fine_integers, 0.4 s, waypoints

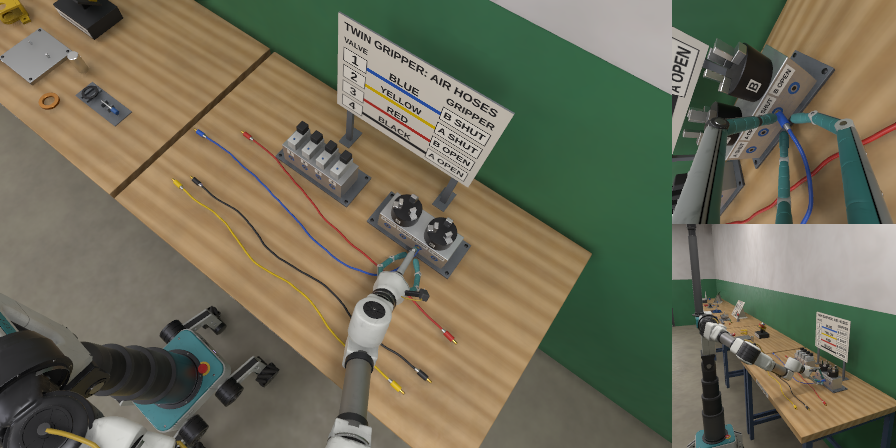R 715 -380 930, 80 13 -58, -57 -10 -81, 24, tips 0 -19 199, 16 9 199, -16 10 200. Camera 319 -464 1998, 29 25 -92, 67 -74 1
71480,-38039,92974,-17610,14893,-7688,2440,0,-1870,19919,1577,950,19922,-1608,950,19968

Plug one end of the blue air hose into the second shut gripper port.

70763,-38142,92774,-16908,15674,-8247,2425,0,-1891,19924,1602,974,19931,-1595,954,19973
